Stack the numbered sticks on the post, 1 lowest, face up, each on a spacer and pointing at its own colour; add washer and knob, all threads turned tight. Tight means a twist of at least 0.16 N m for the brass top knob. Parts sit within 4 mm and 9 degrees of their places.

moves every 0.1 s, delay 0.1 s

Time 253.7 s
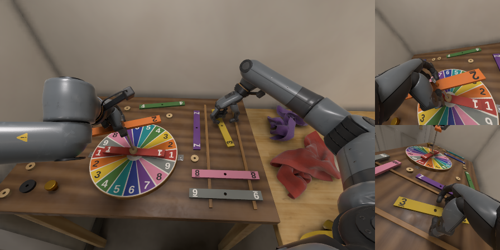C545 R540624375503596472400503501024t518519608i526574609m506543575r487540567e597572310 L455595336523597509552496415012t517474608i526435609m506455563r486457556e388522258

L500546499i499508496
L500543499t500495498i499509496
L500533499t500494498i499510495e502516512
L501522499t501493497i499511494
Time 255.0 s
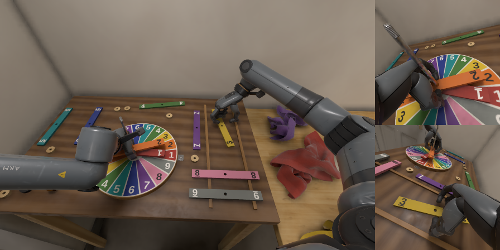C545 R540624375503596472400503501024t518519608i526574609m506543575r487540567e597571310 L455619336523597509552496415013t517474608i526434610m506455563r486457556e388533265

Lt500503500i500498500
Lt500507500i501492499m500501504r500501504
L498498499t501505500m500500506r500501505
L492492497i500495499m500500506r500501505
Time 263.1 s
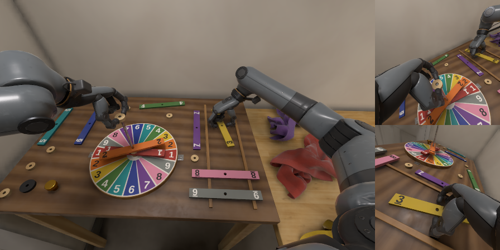C545 R538630375502596473400503501021t517520608i526571609m506543575r487540567e596574310 L456583336530595494492496400011t518473607i526435608m506455566r487458558e384518243

Rt500509500i499495500 L500538500t500496499i500504498m500500499e499509511
Rt500498500 L500544500500500499500t500495499i500504499r500500499
Rt501501498i500494497m500500498r500500498 L500545500m500500498
R500503500500500500500t501505497i499490495m500500497r500500497 L500544500t500499500i500500501m500500499
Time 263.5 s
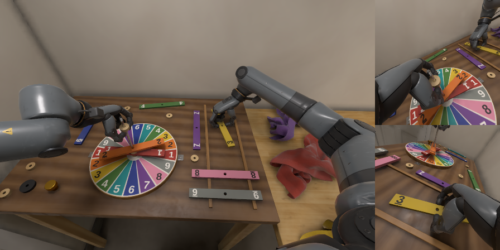C545 R538630375503596473400503500013t517526608i526566609m506543575r487540567e595574311 L456599336531595494492496400005t518469606i525439607m506455565r487458558e384522248

R501502500t501508497i499489495 L500541500m500501501r500500501
Rt501510497i499488495m500500497r500500497 L501531500t499501501m500501503r500501502
Rt501511497i499487495m500500497r500500497 L500520500500500500500m500501503r500501503
Rm500500497 L500510500m500500503
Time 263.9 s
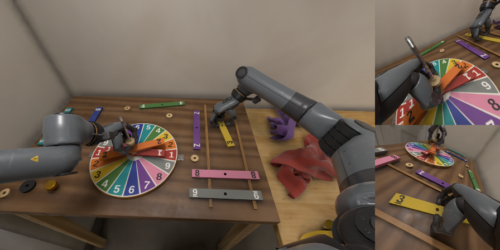C545 R539630375503596473400503500012t518526607i526565609m506544571r487540563e595574310 L456615336531595494492496400004t518468607i525439608m506456566r487458559e383531253

Ri499487494m500500497r500500497 Lt500503501i500498501m500500507r500501506
Lm500499506
Rm500500497r500500497 L500500500i500498501m500499506r500501505
Lm500499504
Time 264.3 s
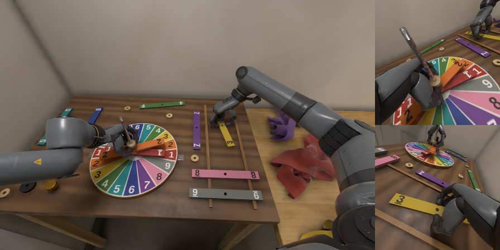C545 R539630375503596473400503501012t518526608i526564609m506544568r487540560e595574310 L456617336531595494492496400007t517470608i525437609m506456572r487459565e382533254

R500500500m500500497r500501498 Lm500500504
Lm500500504r500500501
hold
Rt501510496m500501499r500501499 Lm500500501
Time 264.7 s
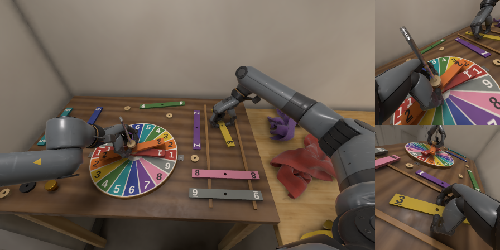C545 R539630375503596473400503500012t518526608i526564609m506544565r487541557e595574310 L456617336531595494492496400009t517471608i525436609m506456577r487460567e382533254

hold
Rm500501499r500501499 Lm500501500
Rt500504498i499492496m500501499r500501499 Lm500501499
Rt500503498i499493497
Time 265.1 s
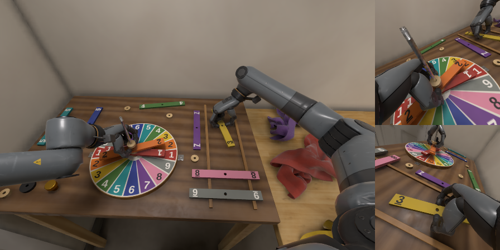C545 R539630375503596473400503500012t517526608i526564609m506545564r486542556e595574310 L456617336531595494492496400008t517471608i525436609m506456577r487460567e382533254

hold
Lm500500499
Lt500501500i500499500m500500498
R501497500 Lt500507501i501494500
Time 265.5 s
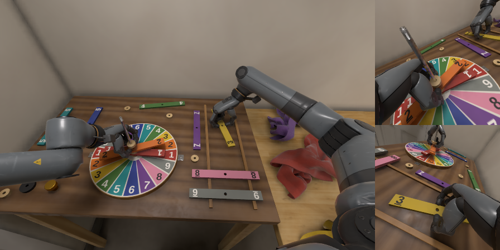C545 R539630375503596473400503500013t517526608i526565609m506545563r486543556e595574310 L456617336531595494492496400008t517471608i525436609m506456576r487460567e382533254

R501492500 Lt500511500i501490500
R497481499500501500500 Li501491500
R492468497500503500500 Lt500507500
R481460493500508500500 Lt500502500
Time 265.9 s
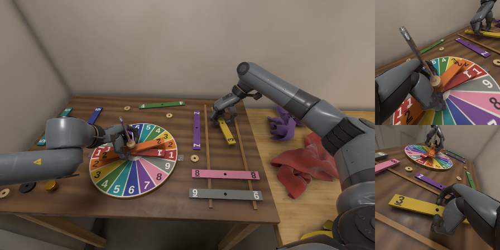C545 R537622375502596473400503503013t517526608i526565610m506545563r486543556e597571310 L456617336531595493492496400024t517482608i526426609m506456575r487460567e382533253

R468458488500514500500
R460459484500517500500t501504498 Lt500499500
R458459483500518501500t501505498i499491496e510485496
R457459483500519501500t501506497i499490495e506485499 L495494502
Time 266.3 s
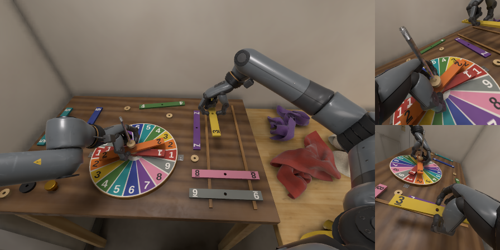C545 R521603368496596473403503526013t517526608i526565610m506545563r486543556e602566308 L456617336531595493492496400024t517482608i526426609m506456575r487460567e382533254

R457460482500519501500t501508497i499489494e502485502 L486486504
R455462482500519501500t501509497i499488494 L471481510501497500500
R453465481499519500500t502510496i499486493 L457479516502493500500
R451469480499520500500 L449481521503487500500
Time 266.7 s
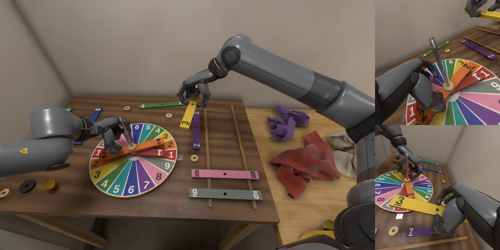C545 R504588361490596475413503549013t516526608i526564609m506545563r486543556e602561309 L446610339532595495495497400024t517482608i526426609m506456575r487460567e382529250

R448473480500520500500 L447484526503481501500
R447478479500520501500 L445492524499480502500
R446482478500520501500 L442501519493482503500e503494505
R446487478500520500500 L441510511489486504500e504493509
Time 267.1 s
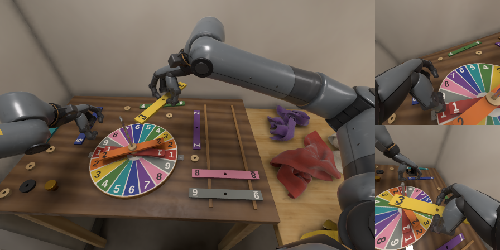C545 R478577351482596480434503575013t517526608i526564610m506545563r486543556e588557319 L419606350530595502525495403024t517482608i526426609m506456575r487460567e381527245

R445492478500519500500 L441517504487490503500e503497509
R453496481500516501500 L441520495491491502500e500502501
R465498486500512501500 L442519487499490501500e495506487
R481499491500507500500 L445517481506489500500e492508474
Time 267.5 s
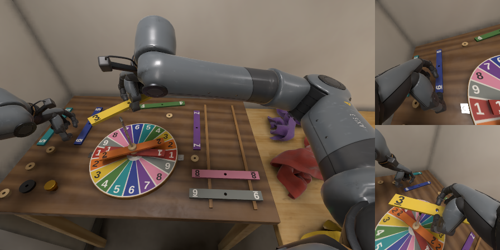C545 R460574343478596484452503588013t517526608i526564610m506545563r486543556e573556324 L397613349528596494537484409024t517482608i526426609m506456575r487460567e382526246

R493499495 L448518478511489499500
R500500499t501506497i499490495 L461519482510491500500
Rt501503498i499493496 L478522489506495500500
L492517496503498500500
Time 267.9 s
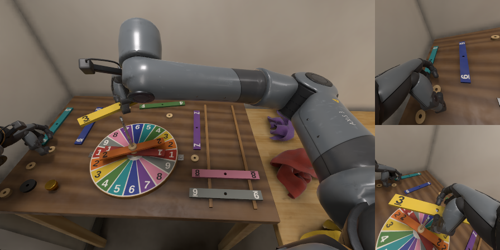C545 R456574342477596485456503590013t517526608i526564610m506545563r486543556e567555326 L377621342528595511550495414024t517482608i526426609m506456575r487460567e379531236

L498508499
L500501500
hold
hold
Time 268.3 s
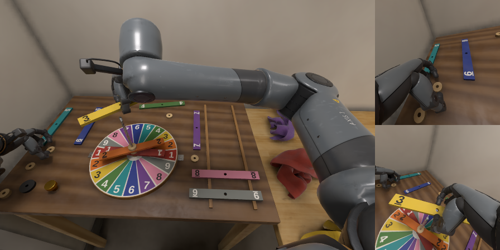C545 R456574342477596485456503590013t517526608i526565609m506545563r486543556e567555326 L376624341528595513551496414024t517482608i526426609m506456575r487460567e378533235

hold
R499503495 L497506501
R498506489499500499500 L495512502
R497507486 L496514502
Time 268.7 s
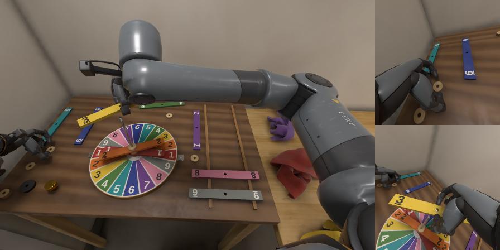C545 R456575340478596485456504590013t517526608i526565609m506545563r486543556e567555326 L375626341528595512551496414024t517482608i526426609m506456575r487460567e378534236

R497506488500500499500 L498513501
R499506493 L500508500
R500506497
R501506500
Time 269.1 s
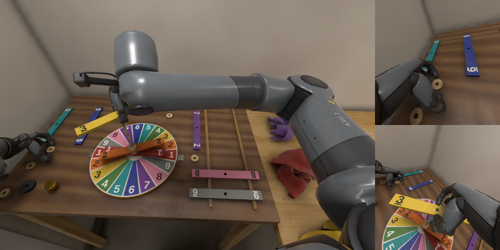C545 R455578336479597485456504590013t517526608i526565609m506545563r486543556e566556326 L374630342528595513551496414024t518482608i526426609m506456575r487460567e378536238

R500505501
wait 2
R500500500
hold
R500502500 Lt500497500i500502500
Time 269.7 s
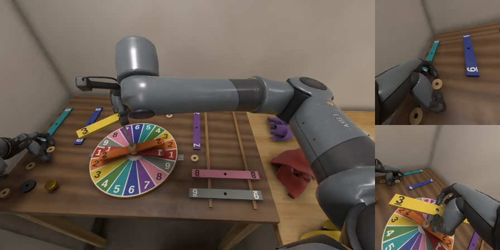C545 R455580336479596485456505590013t517526608i526565609m506545563r486543556e566558326 L374630342528595513551496414024t517481608i526426609m506456575r487460567e378536238

R500511500t501502499i499493497 Lt500492500i499508500
R500522500i500494497 L500501500t500496500i500501500
R500536500m500500501r500500501e504514497 Lt500497499i500503499m500500499r500500498
R500548500t501501499e505520495 Lt500495499i500505498m500500497r500500497
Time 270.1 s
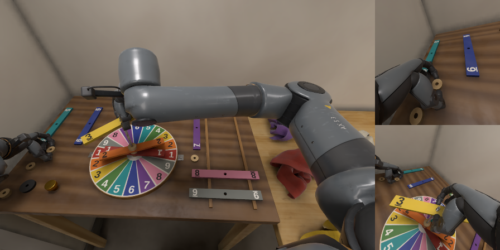C545 R455586336479596485456504590013t517526608i526565609m506545563r486543556e566560326 L374630342528595513551496414017t518477607i526430609m506456575r487460567e378536238

R500552500t501502499e504523494 Lt500494499i499507498
R500551499500500499500t501501499i500494498e503523494 Lt500494499m500500497r500500497
R501541499e501518495 L499498500t500494499i499504499m500500497r500500497
R500528499t500502499m500499501r500499501 L499497500t500496499m500500497
